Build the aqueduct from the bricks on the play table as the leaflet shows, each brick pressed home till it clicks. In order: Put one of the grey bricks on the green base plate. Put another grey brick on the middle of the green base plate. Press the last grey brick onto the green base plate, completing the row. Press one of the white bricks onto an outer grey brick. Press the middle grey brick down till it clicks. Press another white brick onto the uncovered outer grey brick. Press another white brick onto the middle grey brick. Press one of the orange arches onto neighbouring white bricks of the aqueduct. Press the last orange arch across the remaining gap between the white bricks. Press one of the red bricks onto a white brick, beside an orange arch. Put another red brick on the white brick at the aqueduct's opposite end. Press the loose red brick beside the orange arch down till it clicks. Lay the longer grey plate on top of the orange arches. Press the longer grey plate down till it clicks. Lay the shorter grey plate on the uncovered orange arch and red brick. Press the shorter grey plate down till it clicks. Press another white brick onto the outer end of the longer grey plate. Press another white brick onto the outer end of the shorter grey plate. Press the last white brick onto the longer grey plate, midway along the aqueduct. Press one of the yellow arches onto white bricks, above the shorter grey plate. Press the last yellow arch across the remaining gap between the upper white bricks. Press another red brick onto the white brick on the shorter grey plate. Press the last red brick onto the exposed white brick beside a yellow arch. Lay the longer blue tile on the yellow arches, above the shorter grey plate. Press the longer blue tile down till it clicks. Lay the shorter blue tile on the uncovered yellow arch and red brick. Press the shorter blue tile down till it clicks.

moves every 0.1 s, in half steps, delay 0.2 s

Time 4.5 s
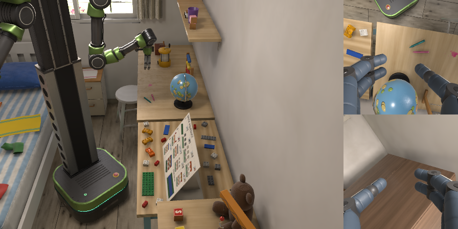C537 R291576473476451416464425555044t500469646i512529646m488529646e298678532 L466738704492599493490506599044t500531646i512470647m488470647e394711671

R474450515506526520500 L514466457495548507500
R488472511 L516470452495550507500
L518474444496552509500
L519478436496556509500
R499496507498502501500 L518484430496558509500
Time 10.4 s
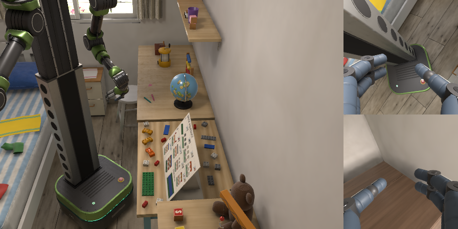C537 R325564445479447418481420557044t500469646i512529646m488529646e327664496 L412777659440577521573543554044t500531646i512470647m488470647e384697704

B563483561
B566483563
B568482565
B569482566
B568482566
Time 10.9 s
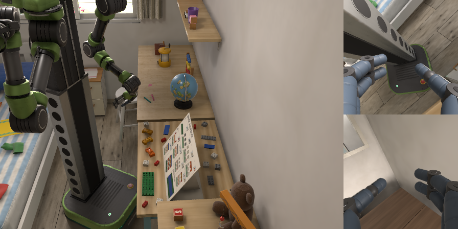C537 R388563415498447415469420551044t500469646i512529646m488529646e378664465 L427777643436577507559543568044t500531646i512470647m488470647e389697681

B567483564
B565483563
B562483560
B558484557
B554485552
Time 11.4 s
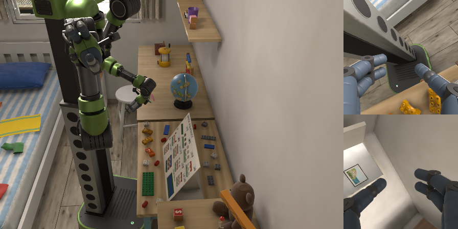C537 R462564399518447417458420542044t500469646i512529646m488529646e441664446 L447777629436577492542543580044t500531646i512470647m488470647e401697657

B549486548
B544487543
B538489537
B532491530
B525493524
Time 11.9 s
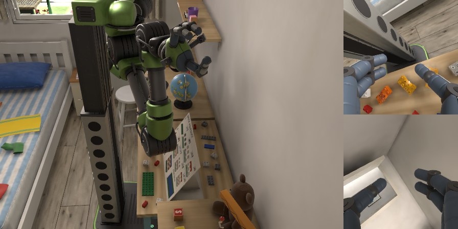C537 R519564399532447422451420534044t500469646i512529646m488529646e491664440 L463777622439577481527543586044t500531646i512470647m488470647e413697641

B517494517
B510496510
hold
hold
hold
